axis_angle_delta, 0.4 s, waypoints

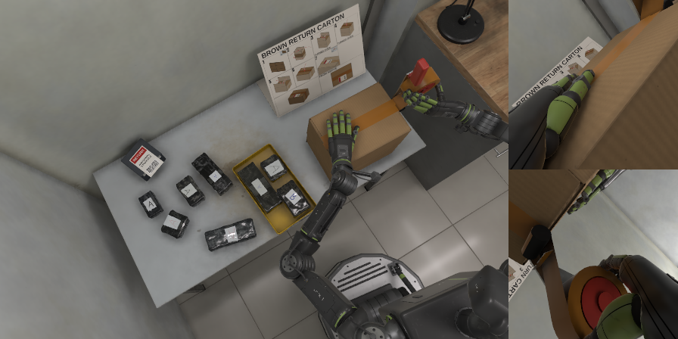R 655 -281 333, 99 9 8, -9 99 6, 96, tips 15 -4 125, 22 111 120, 5 112 122, -12 110 120, -28 108 100. L 628 -13 177, 40 -19 -90, -81 38 -44, 30, tips 56 -104 74, 27 -144 97, 4 -154 102, -18 -145 98, -40 -123 85. Base. Camera 271 380 1482, 29 -5 -96, -38 -92 -6

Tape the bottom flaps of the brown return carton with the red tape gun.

right position: -0.1 1.6 3.4; rotation: -0.99 -0.08 0.09 7.8; gripper: 8.6; thumb: 0.2 3.1 0.2; index: -0.2 -1.0 0.3; middle: 0.0 -1.1 0.2; ring: -0.1 -0.7 0.2; little: 0.0 0.0 0.0
left position: -0.1 0.1 -1.0; rotation: 0.38 0.92 0.06 2.6; gripper: 1.5; thumb: -0.1 0.0 0.0; index: 0.0 0.4 0.4; middle: 0.1 0.6 0.6; ring: 0.1 0.4 0.5; little: 0.0 0.0 0.0
base: 0.0 0.0 0.0
